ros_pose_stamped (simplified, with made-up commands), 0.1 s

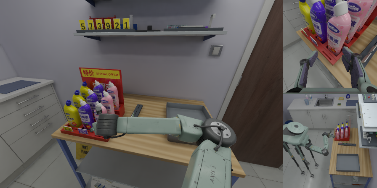R 562 397 139, 44 63 -64, 82 -57 0, 73. Base. Camera 241 34 556, 83 33 -46, 37 -93 0
pose: {position: {x: 0.5620, y: 0.3975, z: 0.1391}, orientation: {x: -0.802, y: -0.422, z: -0.376, w: 0.196}}
gripper: {position: 0.0728}
base: {forward: 0.0000, left: 0.0000, turn_left: 0.000}

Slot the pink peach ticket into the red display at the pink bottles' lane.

pose: {position: {x: 0.5924, y: 0.3586, z: 0.1354}, orientation: {x: -0.765, y: -0.493, z: -0.349, w: 0.225}}
base: {forward: 0.0001, left: 0.0000, turn_left: 0.000}
